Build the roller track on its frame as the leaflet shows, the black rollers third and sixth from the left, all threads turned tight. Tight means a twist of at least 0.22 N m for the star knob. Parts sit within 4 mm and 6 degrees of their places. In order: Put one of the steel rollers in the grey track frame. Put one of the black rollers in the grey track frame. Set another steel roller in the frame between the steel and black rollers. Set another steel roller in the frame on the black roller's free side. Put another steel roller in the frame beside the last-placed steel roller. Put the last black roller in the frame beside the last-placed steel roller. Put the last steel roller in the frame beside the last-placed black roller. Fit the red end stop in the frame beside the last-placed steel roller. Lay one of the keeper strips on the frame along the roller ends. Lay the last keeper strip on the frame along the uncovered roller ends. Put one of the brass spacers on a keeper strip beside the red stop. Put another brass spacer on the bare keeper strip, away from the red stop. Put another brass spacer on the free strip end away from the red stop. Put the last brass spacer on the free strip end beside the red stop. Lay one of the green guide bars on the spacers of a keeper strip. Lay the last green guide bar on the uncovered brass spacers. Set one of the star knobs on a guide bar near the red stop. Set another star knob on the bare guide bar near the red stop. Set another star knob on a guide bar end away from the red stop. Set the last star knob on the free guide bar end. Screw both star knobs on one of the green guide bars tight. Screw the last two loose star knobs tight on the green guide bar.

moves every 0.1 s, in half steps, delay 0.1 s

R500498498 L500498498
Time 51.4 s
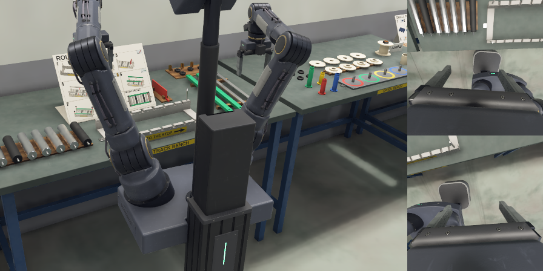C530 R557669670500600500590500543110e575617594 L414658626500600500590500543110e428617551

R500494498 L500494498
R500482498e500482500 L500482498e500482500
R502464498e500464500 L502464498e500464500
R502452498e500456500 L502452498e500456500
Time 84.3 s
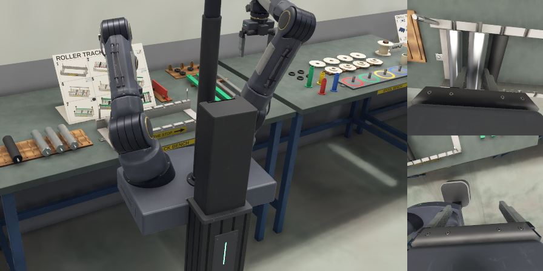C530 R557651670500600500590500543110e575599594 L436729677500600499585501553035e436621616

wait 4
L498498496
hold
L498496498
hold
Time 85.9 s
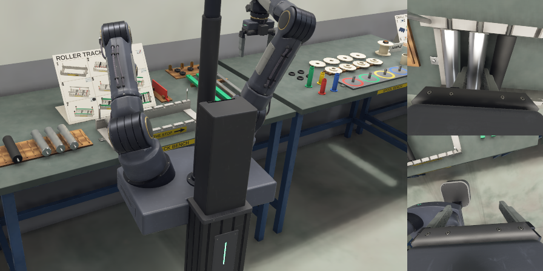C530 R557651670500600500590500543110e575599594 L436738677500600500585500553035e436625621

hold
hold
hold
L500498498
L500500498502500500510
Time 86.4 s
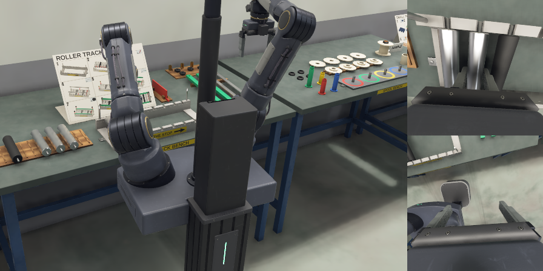C530 R557651670500600500590500543110e575599594 L436739677500600500585500553035e436626621

L500500498502500500508
L500498496500500500500
hold
L498484498
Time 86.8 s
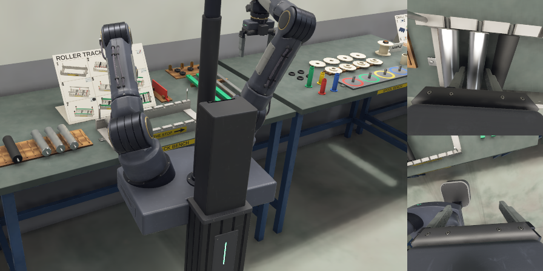C530 R557651670500600500590500543110e575599594 L436739677500600500585500553043e436626621

L498460498
L490440492
L471432481500498500500
L447438470
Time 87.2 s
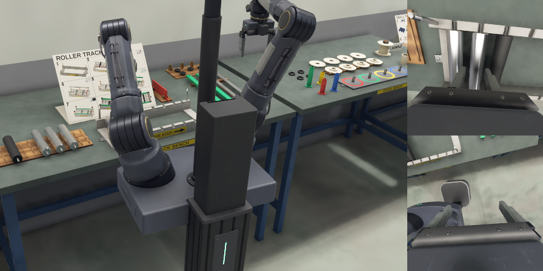C530 R558651670500600500590500543110e575599594 L433727676500600500584500554043e435619614

L427456458500498500500
L413470451
L411482451500496500500
L409488449
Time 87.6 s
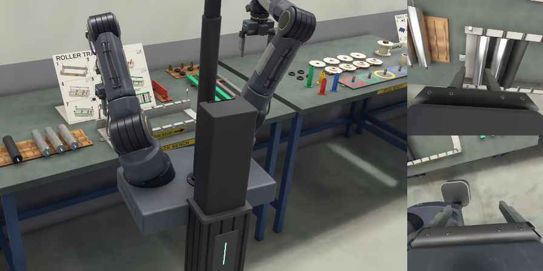C530 R557651670500600500590500543110e575599594 L418720668500600500584500555043e429615607

L411492451500496500500
L407500453500494500500
L407508455500494500500
L409514457500496500500
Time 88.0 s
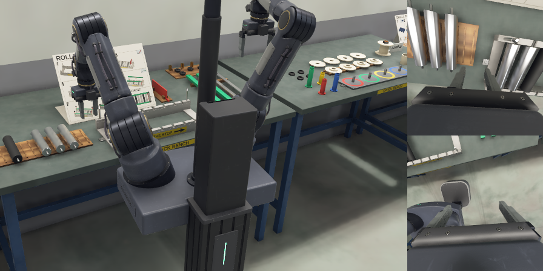C530 R557651670500600500590500543110e575599594 L395720656500600501581500559043e417614598

L409518459
L405522459
L409526461500502500500
L411526463500506500500
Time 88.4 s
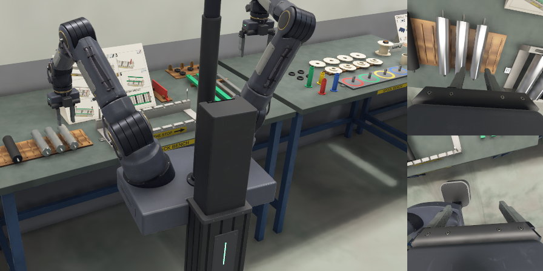C530 R557651670500600500590500543110e575599594 L375725648500600500581499559043e408619595

L409528465500508500500
L419526470500508502500
L439520476500506502500
L462512485500504502500
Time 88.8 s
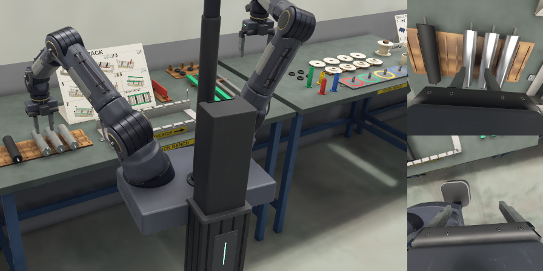C530 R557651670500600500590500543110e575599594 L357731642500600500584500554043e399626594

L486504492
hold
hold
L500498500
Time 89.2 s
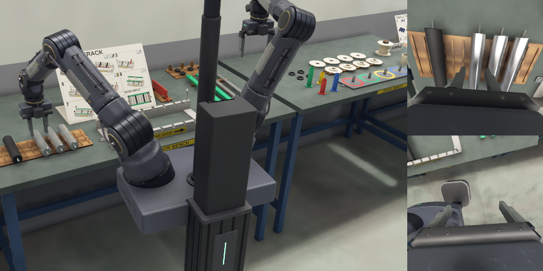C530 R557651670500600500590500543110e575599594 L355732641500600500585500553043e399627594

hold
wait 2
L502498498
L504498498
hold
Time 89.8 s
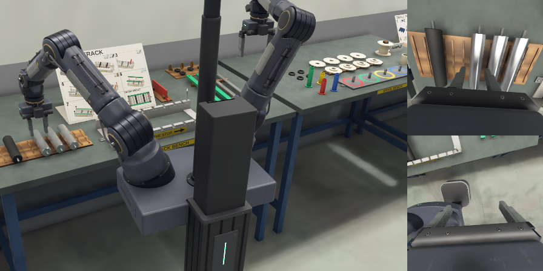C530 R557651670500600500590500543110e575599594 L355732641500600500584500553043e398627594

L502498500
hold
hold
L502516498
L502534498
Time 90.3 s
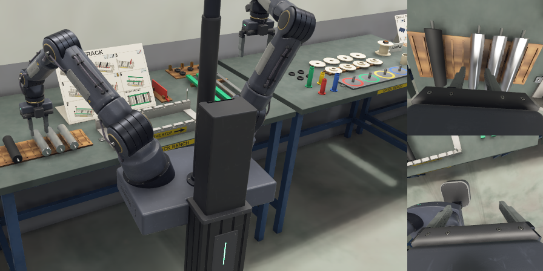C530 R557651670500600500590500543110e575599594 L356733641500600500585500553043e398628594

L502540498
L502536498
L500530498
L500526498
